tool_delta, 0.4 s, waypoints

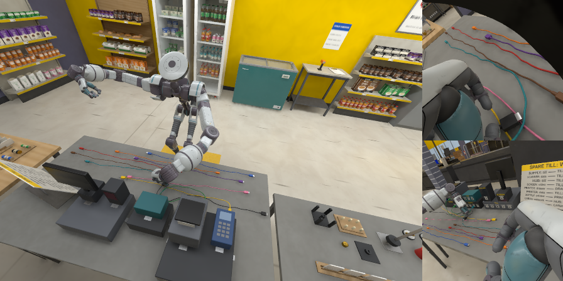R -830 669 1192, 76 64 5, 6 0 -100, 8, tips 24 38 133, 26 78 136, 9 55 93. L -254 973 621, 1 100 0, 86 -1 -51, 14, tips 24 -34 133, 26 -82 135, 9 -55 93. Base. Camera 1013, 6 67 74, 100 -9 0

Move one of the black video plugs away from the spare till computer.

R500500500500500500501t500500500i500500500m500500500 L517498527500500495499t500500500i500501500m500500500 B500500500
